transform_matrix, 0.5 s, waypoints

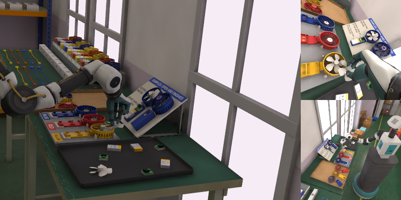R 533 -339 82, 0 -1 -100, 89 46 0, 11, tips 15 34 124, 24 60 125, 6 60 125, -10 41 56, -22 41 51. Base. Camera -484 -1575 645, 67 69 -28, 73 -67 9
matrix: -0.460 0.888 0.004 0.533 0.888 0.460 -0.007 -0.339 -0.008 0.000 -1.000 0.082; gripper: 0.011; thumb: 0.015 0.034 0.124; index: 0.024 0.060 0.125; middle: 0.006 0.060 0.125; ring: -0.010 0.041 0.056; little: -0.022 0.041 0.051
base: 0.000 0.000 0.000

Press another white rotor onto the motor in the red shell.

matrix: -0.729 0.685 0.001 0.551 0.685 0.729 -0.006 -0.215 -0.005 -0.004 -1.000 0.081; gripper: 0.000; thumb: 0.017 0.050 0.118; index: 0.023 0.053 0.122; middle: 0.005 0.052 0.122; ring: -0.010 0.043 0.055; little: -0.021 0.041 0.051
